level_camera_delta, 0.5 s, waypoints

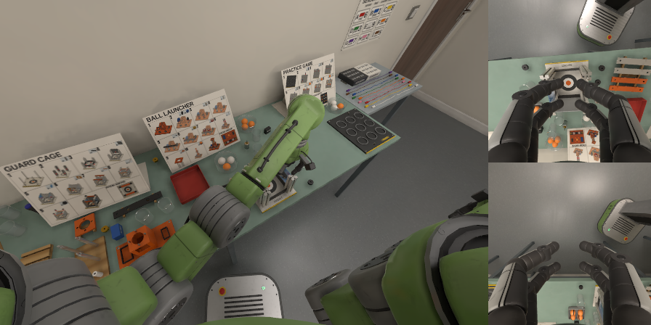R 595 535 162, 0 100 0, -85 0 -53, 29, tips 19 -23 146, 18 23 147, -18 23 147, -18 -23 147. L 147 548 362, 1 100 0, -91 1 -41, 17, tips 19 17 147, 18 -17 147, -18 -17 146, -18 17 146. Base. Camera 834, 0 81 58, 100 0 0

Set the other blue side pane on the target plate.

R501500500500500500501t499499501m500500500r500500501 L315534497499457501501t500500500i500500500m500500500 B500500500
